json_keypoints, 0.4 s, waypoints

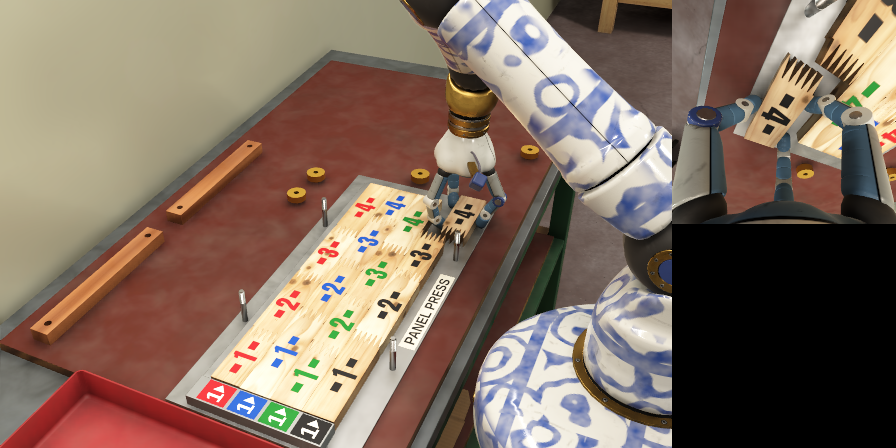R 372 -305 35, 3 1 -100, 100 -1 3, 54, tips 0 -37 147, 29 17 146, -30 17 146. Base. Camera 88 655 722, 38 -72 -58, -90 -44 -3
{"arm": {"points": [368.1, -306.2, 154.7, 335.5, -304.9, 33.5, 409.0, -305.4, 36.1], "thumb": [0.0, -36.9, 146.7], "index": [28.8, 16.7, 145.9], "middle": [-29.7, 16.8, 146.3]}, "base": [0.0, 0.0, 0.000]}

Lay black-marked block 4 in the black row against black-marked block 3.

{"arm": {"points": [361.4, -305.9, 156.2, 335.5, -305.0, 33.5, 408.1, -305.4, 39.8], "thumb": [0.0, -37.0, 146.7], "middle": [-30.2, 17.3, 146.8]}}
